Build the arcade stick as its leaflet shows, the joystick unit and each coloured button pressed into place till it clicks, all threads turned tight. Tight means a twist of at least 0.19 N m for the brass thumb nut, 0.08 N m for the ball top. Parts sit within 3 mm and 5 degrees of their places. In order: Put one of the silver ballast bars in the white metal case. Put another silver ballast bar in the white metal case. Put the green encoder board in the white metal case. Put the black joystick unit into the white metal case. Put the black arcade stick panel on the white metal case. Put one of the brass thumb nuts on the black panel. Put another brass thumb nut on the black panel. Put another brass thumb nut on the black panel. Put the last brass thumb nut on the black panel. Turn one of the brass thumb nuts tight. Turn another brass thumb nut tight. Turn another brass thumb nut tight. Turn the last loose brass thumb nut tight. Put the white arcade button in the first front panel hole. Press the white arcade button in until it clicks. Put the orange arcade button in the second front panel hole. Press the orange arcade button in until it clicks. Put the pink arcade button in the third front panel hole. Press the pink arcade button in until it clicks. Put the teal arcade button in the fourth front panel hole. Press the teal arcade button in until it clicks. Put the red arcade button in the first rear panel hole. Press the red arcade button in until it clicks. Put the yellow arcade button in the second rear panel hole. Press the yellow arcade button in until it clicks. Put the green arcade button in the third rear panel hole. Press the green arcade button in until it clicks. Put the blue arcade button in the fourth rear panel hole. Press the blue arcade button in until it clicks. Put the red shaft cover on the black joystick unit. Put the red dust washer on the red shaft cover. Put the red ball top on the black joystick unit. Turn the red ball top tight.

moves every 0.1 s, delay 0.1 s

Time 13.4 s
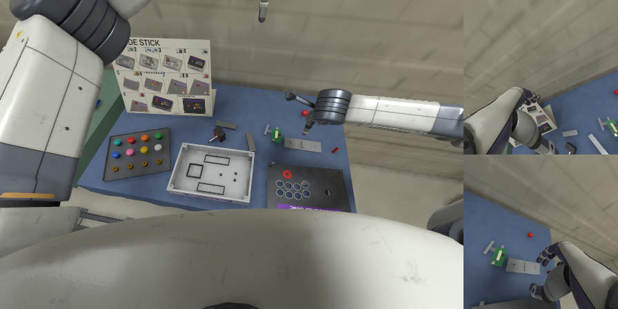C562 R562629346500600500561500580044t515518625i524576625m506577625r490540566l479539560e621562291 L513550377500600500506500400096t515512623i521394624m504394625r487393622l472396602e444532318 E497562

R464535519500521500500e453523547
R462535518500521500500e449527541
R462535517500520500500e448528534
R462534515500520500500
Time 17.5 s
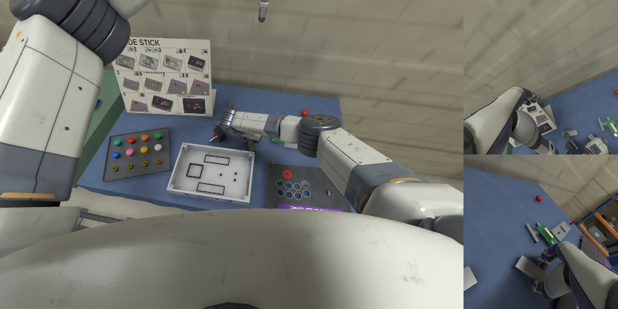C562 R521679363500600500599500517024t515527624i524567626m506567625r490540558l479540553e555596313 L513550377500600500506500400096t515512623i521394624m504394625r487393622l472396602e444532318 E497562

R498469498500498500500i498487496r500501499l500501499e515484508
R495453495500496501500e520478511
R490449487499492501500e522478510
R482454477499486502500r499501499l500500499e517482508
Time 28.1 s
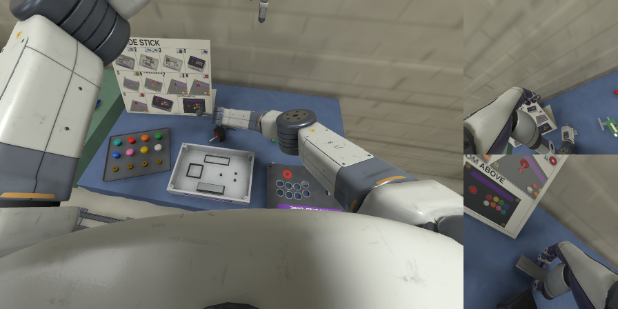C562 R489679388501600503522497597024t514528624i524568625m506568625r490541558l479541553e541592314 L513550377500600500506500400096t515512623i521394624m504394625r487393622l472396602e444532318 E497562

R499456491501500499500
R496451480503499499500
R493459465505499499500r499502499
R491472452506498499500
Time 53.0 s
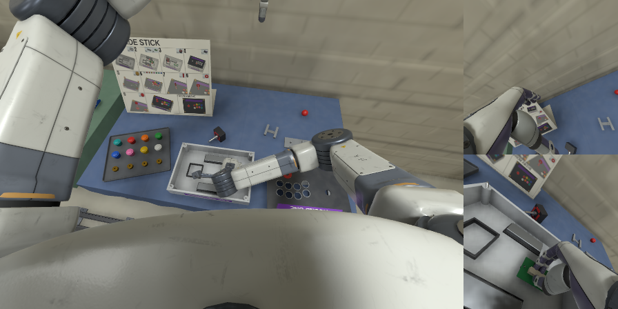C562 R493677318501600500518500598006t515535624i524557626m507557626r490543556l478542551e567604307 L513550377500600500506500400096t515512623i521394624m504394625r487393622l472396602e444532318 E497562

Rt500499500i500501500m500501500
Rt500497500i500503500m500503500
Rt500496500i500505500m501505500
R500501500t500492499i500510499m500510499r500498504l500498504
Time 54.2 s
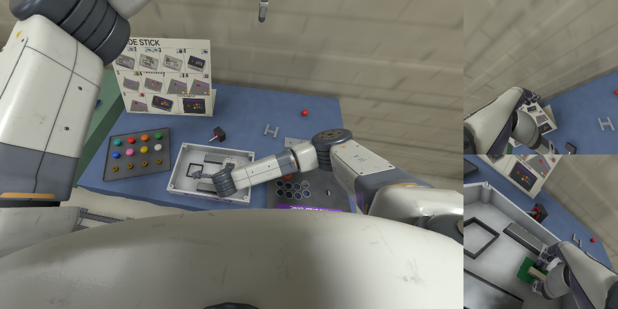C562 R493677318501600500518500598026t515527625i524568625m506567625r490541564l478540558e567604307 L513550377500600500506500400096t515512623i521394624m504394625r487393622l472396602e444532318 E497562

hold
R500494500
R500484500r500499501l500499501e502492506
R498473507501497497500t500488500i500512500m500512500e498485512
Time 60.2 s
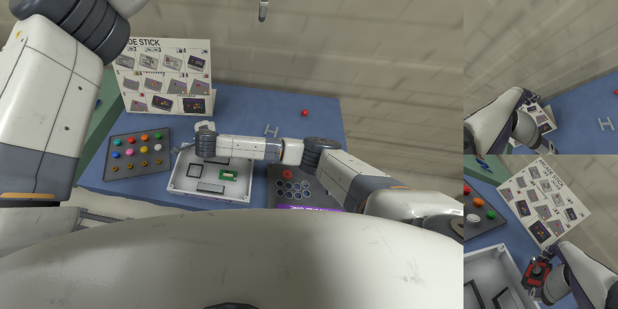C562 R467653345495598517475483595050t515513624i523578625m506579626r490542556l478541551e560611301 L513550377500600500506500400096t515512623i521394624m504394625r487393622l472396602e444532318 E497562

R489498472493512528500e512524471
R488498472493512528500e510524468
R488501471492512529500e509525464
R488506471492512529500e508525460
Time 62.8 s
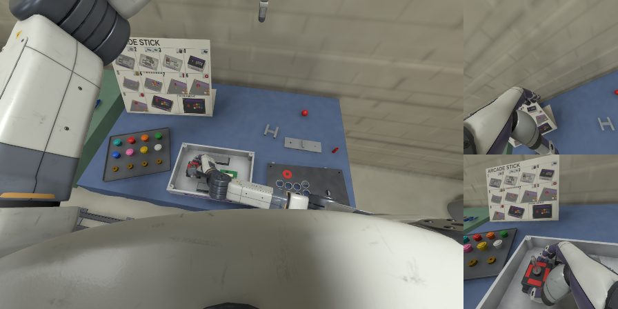C562 R456673324433573510516501599050t515513624i523578625m506579626r490542556l478541551e564631270 L513550377500600500506500400096t515512623i521394624m504394625r487393622l472396602e444532318 E497562

R500503500t503528495i500487498m499486496r500501500
R500506500t502527495
R500506500t501509499i500496499m500495499r499500500
Rt500499500i499501500m500501500r500499500
Rt500497500i499504500m500504500
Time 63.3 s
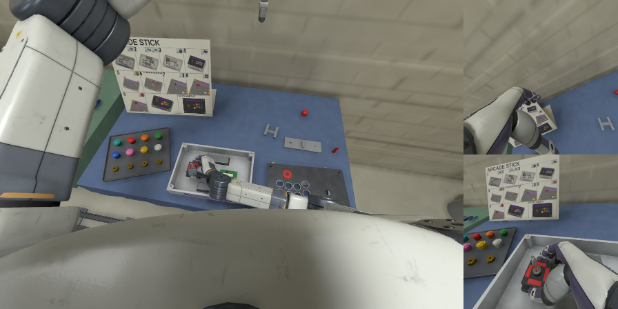C562 R456675324433573510516501599051t515512624i524579625m506579626r490542556l478541551e563631269 L513550377500600500506500400096t515512623i521394624m504394625r487393622l472396602e444532318 E497562

Rt500495500i500505500m500506500
Rt501495500i500506500m500507500r500500503l500500503
Rt500498500i500504500m500504500r500499504l500499503
Rm500501500r500499507l501498506
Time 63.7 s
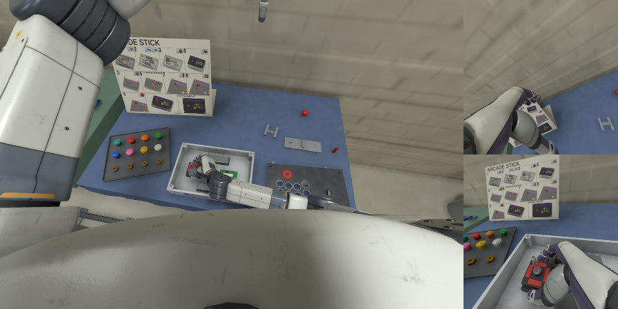C562 R456675324433573510516501599063t515507624i523585625m506585626r490542558l478541553e563631269 L513550377500600500506500400096t515512623i521394624m504394625r487393622l472396602e444532318 E497562

R500499500500500499500t500501500
R499494500499500494500r500500504l500500503e497497510
R497488500498500489500r500500502l500500502
R496483500498500485500r500500502l500500502
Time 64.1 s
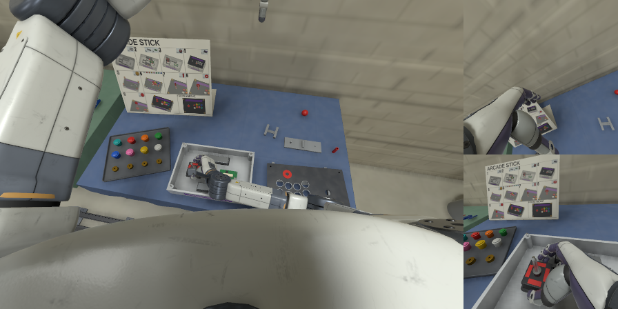C562 R456675324435575510516501599063t515508624i523586625m506586626r490541564l479539557e563631270 L513550377500600500506500400096t515512623i521394624m504394625r487393622l472396602e444532318 E497562

R496482499497500482500t500506500i501494500m500494500
R496487499497500481500t500512500i501488500m500488500
R496494500497499480500t500512500i500488500m500488500e473493517
R497498500497499480500t500511500i500488500m500488500e472492516
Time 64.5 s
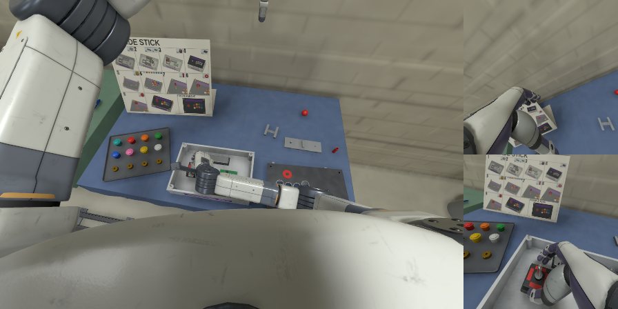C562 R456668323457590506517501599047t515515625i524577625m506577626r490541566l479539559e553628278 L513550377500600500506500400096t515512623i521394624m504394625r487393622l472396602e445532318 E497562

R497498501497500480500t500508500i500495500m500494500
R497499500497500481500t500503500i500496500m500496500e470487517
R496500500497500481500t500499500i500499500e471483522
R497499501497500482500t501504499i499496499m500496499e473481523
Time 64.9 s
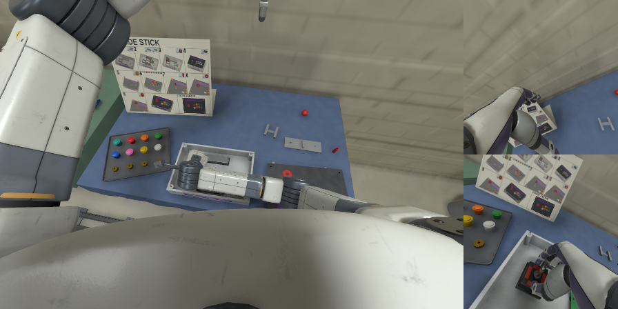C562 R455668323479598503516501599031t515524625i524570625m506569626r490541566l479539559e544625283 L513550377500600500506500400096t515512623i521394624m504394625r487393622l472396602e444532318 E497562

R498499501498500485500t500501500i500499500m500499500e477482519
R499499501499500491500t500506499i500497500m500497499
Rt500500501i500501500m500502500
R500500499i500501500
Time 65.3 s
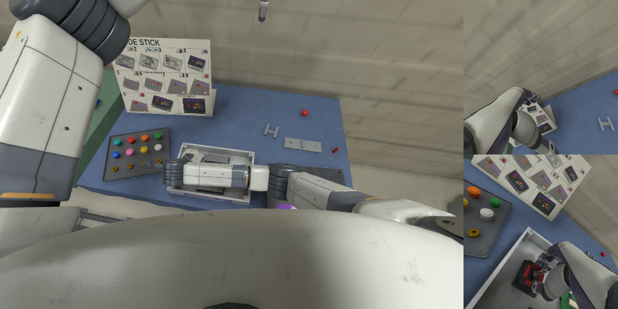C562 R455668323500600500516500599025t515527624i524567625m506566625r490541566l479539559e535618290 L513550377500600500506500400096t515512623i521394624m504394625r487393622l472396602e445532318 E497562

Rt500498500
hold
R500503500
R500508500
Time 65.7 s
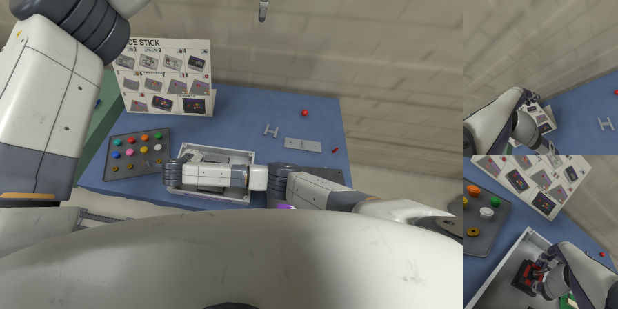C562 R455668323500600500516500599028t515525624i524568625m506569625r490541566l479539559e534618290 L513550377500600500506500400096t515512623i521394624m504394625r487393622l472396602e444532318 E497562

R500511500
R500510500
R500508500
R500509500
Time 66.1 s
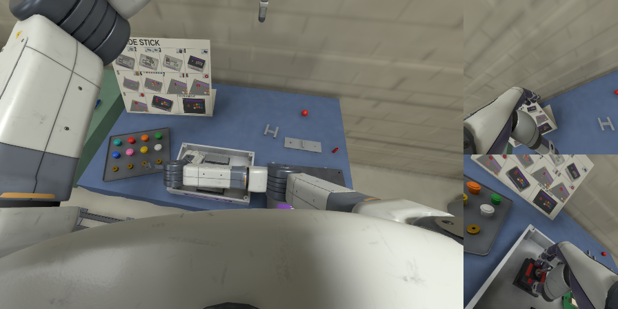C562 R455671323500600500516500599028t515525624i524568625m506568625r490541566l479539559e534619289 L513550377500600500506500400096t515512623i521394624m504394625r487393622l472396602e444532318 E497562

R500511500
hold
Rt501505500i500498500m500498500r500500499l500500499
Rt502510498i500496499m500496499r500500497l500500497
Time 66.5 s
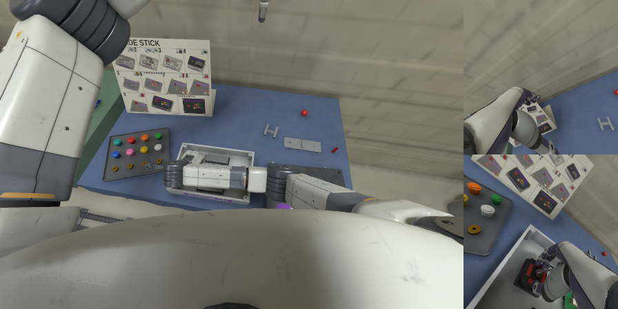C562 R454672324499600501516500599028t514525624i523568625m506568625r490541566l479539559e534619289 L513550377500600500506500400096t515512623i521394624m504394625r487393622l472396602e444532318 E497562

Rt502514497i500494498m500494498l501500497
Rt503512498i500494499r500500497
Rt503509499i500497500m500499500r500500497l501501498
Rt503506499l500500498
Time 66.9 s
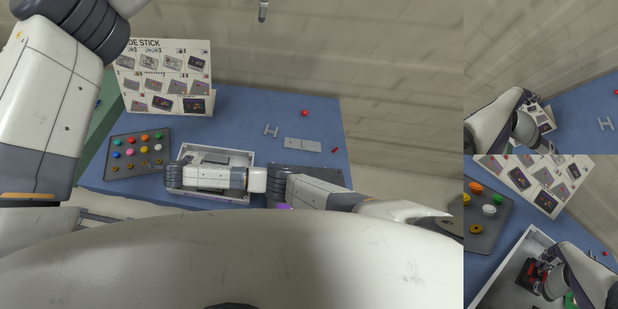C562 R454672323499600500516500599020t513529623i523563624m506565624r490540562l479540556e534619289 L513550377500600500506500400096t515512623i521394624m504394625r487393622l472396602e444532319 E497562

Rt503504500r500500497l500500498
R503507503t503503500i500501501m500499501l500500498
R503499503t503501501i500504501m500502501r499500500l501500500e502497505
R502487502t502495501i500508501m500506501r500500502l501499502e502491513
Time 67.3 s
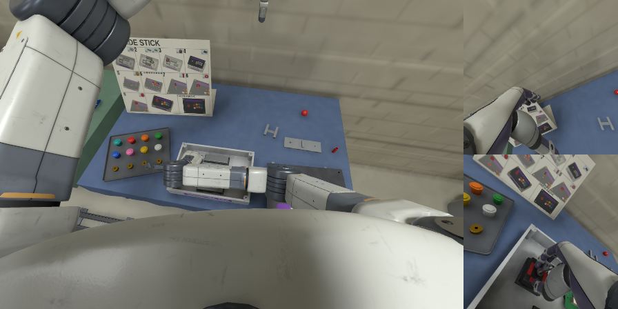C562 R455672323499600499516501599021t513528624i523563625m506565625r490540559l479540554e534619290 L513550377500600500506500400096t515512623i521394624m504394625r487393622l472396602e444532318 E497562

R501468502t501491501i500510501m500509501r500500506l500499506e502485520
R502453499500498500500t500493500i500506500m500505500e504481525
R513455495500490500500t500485500i500514500m500514500l500500503e521483525
R525467491500481500500t500475500i500524500m500523500r500500502
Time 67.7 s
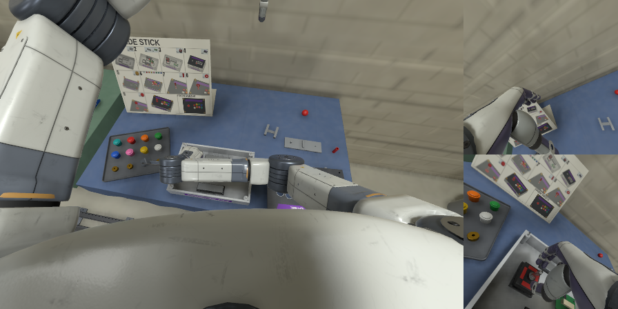C562 R456661323500600500515500599035t515522624i523572626m506573625r490540564l479539559e535614295 L513550377500600500506500400096t515512623i521394624m504394625r487393622l472396602e445532318 E497562

R536484489500473500500t500474500i500528500m500528500
R542498487500469500500t500480499
R544504486500467500500t500490499e572486508
R543506484500467500500e570480505
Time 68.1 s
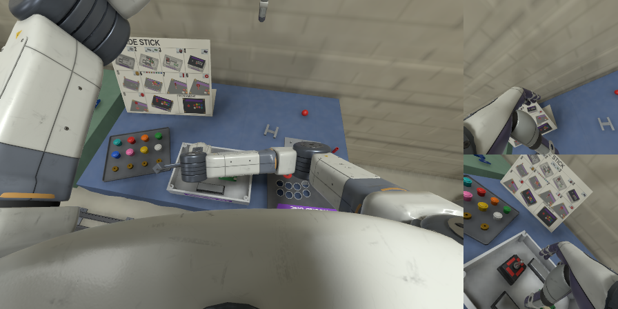C562 R470653318500600501477499597094t515493624i524602625m506602626r490540566l479539559e563609303 L513550377500600500506500400096t515512623i521394624m504394625r487393622l472396602e444532318 E497562

R543505485500467500500e569475501
R543506485499467500500e566472496
R543506486499467500500e563467493
R543506486500467500500e558464491
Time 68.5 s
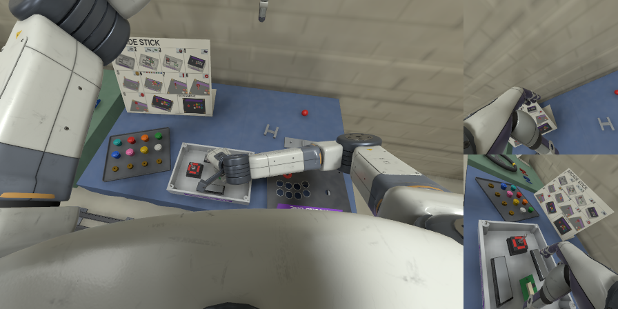C562 R488655312500600501435499576096t515491624i523603625m506603625r490540566l479539559e590598302 L513550377500600500506500400096t515512623i521394624m504394625r487393622l472396602e444532318 E497562

R543506486500467501500e552459491
R543506485500467501500
R543506486499467500500
R543506486499467500500
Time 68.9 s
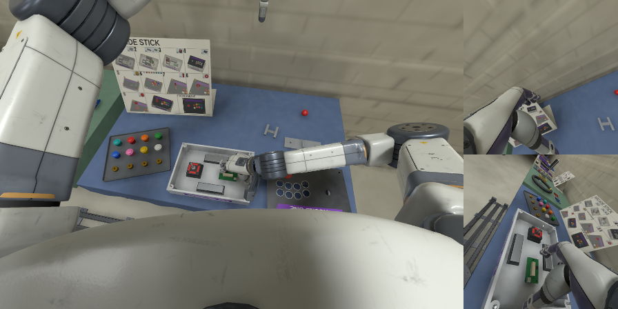C562 R505657306499600501408499539096t515491624i523603625m506603625r490540566l479539559e608581299 L513550377500600500506500400096t515512623i521394624m504394625r487393622l472396602e444532318 E497562

R542506487499467500500
R540506488499469501500
R531504492500477500500e485446524
R522503497500485499500e483463519
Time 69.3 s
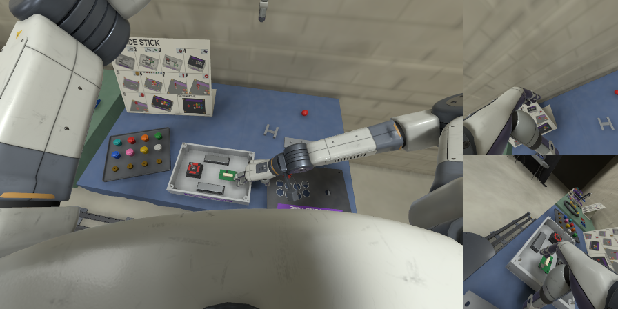C562 R519659300498600500400498500096t515491624i523603625m506603625r490540566l479539559e611563303 L513550377500600500506500400096t515512623i521394624m504394625r487393622l472396602e444532318 E497562

R515503497499489499500e487479512
R514503498500490499500e495488505
R513502497500490499500e502497498
R512502495500490500500e513506489
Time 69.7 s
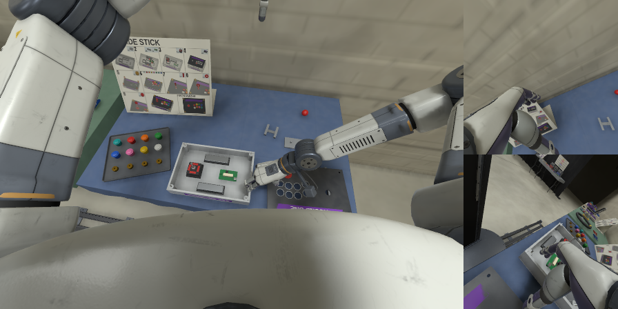C562 R527660299498600500402498482096t515491624i523603625m506603625r490540566l479539559e607553307 L513550377500600500506500400096t515512623i521394624m504394625r487393622l472396602e445532318 E497562

R514502495500488500500e524516478
R526504491500480500500e531526466
R537505488499472500500e532529460
R543505485499468501500e527524462
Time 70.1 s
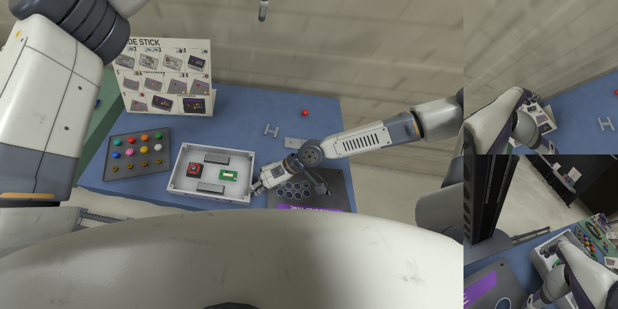C562 R534661297499600500407499464096t515491624i523603625m506603625r490540566l479539559e615558299 L513549377500600500506500400096t515512623i521394624m504394625r487393622l472396602e445532318 E497562

R543506486500467500500e518516472
R543506486500466500500
R543506487500467500500
R543506486500467500500
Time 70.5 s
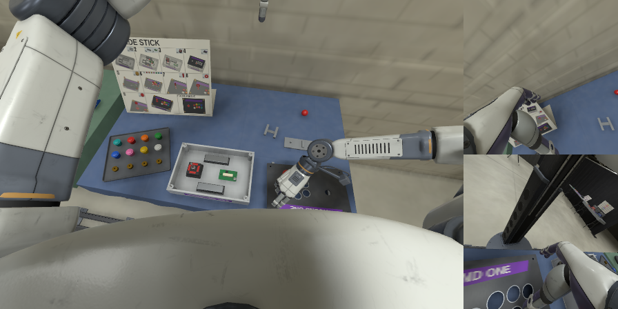C562 R553663290498600498436497423096t515491624i523603625m506603625r490540566l479539559e624565286 L513550377500600500506500400096t515512623i521394624m504394625r487393622l472396602e444532318 E497562

R543507486500467499500
R541507487500468499500e503502494
R536507489500471499500e504502493
R525512492500480499500
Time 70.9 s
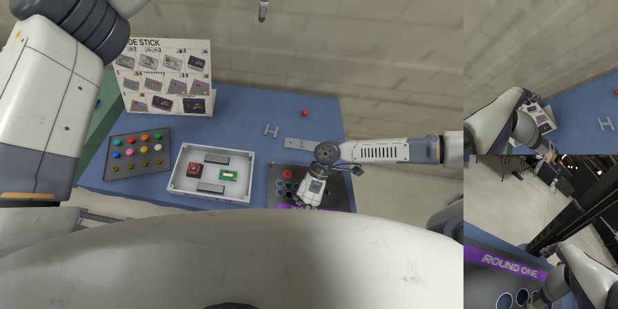C562 R570666284499600497476497403096t515491624i523603625m506603625r490540566l479539559e627565282 L513550377500600500506500400096t515512623i521394624m504394625r487393622l472396602e444532318 E497562

R513515496500489499500
R505511499
R501504500500498500500
hold
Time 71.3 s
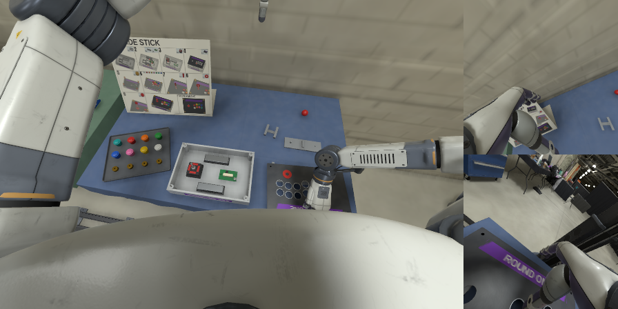C562 R575670283500600497490497401096t515491624i523603625m506603625r490540566l479539559e626567283 L513550377500600500506500400096t515512623i521394624m504394625r487393622l472396602e444532318 E497562

hold
hold
hold
hold
R501506500
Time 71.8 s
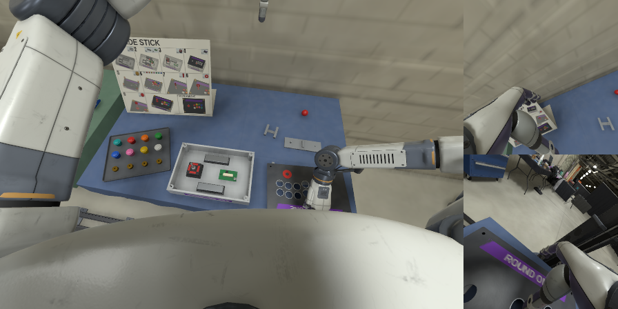C562 R576670283499600497491497400096t515491624i523603625m506603625r490540566l479539559e626567283 L513550377500600500506500400096t515512623i521394624m504394625r487393622l472396602e444532318 E497562

R501513500
R501518500
R500519500
R500517500501501500500
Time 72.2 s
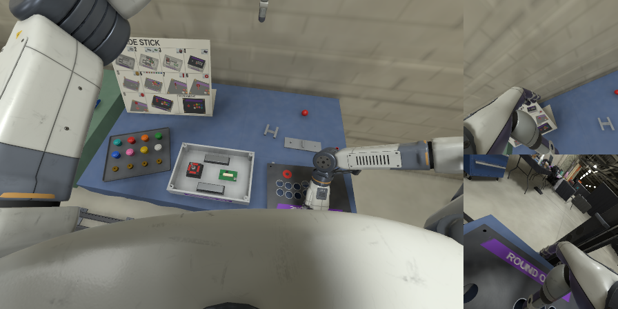C562 R576676283500600497491497400096t515491624i523603625m506603625r490540566l479539559e624570285 L513550377500600500506500400096t515512623i521394624m504394625r487393622l472396602e444532318 E497562

R500514500
R500508500
hold
hold
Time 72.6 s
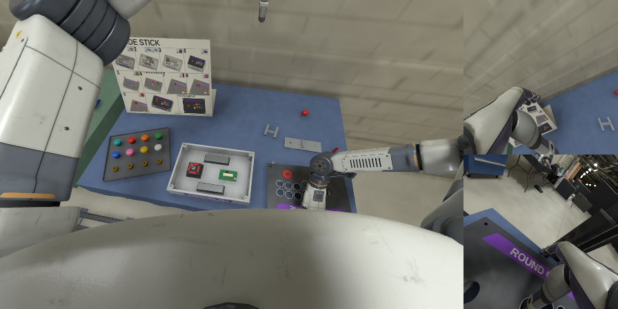C562 R576680283500600498490498401096t515491624i523603625m506603625r490540566l479539559e623572286 L513550377500600500506500400096t515512623i521394624m504394625r487393622l472396602e444532318 E497562

Rt500507500i500496500m500494500
Rt500513500i500490500m500488500
Rt500512500i500490500m500488500
Rt500500501i500496500m500498500
Rt500513502i500496501m500494500r500500498l500500499
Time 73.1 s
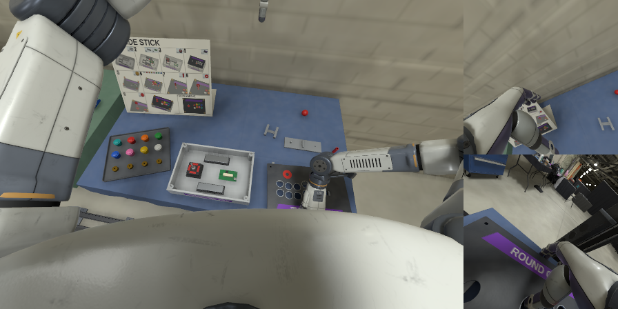C562 R576680283499600498490498401084t515498624i524596625m506596625r490540566l479539559e623572286 L513550377500600500506500400096t515512623i521394624m504394625r487393622l472396602e444532318 E497562

Rt501529501i499490502m500488500r500500497l500500498
Rt502540498i499485502m500483499l501500497
Ri499484502r500500497
Ri499483501m499481498r500500497l501501497
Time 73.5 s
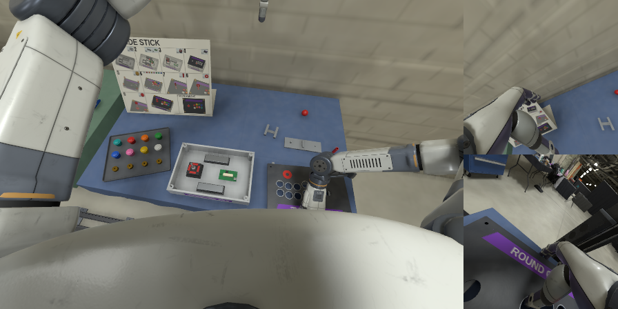C562 R576680283499600498490498401082t515499625i523596626m507596625r490540563l479539557e623572286 L513550377500600500506500400096t515512623i521394624m504394625r487393622l472396602e444532318 E497562

Rr500500497
Rr500500497l500500498
Rr500500497l500500498
R500495500
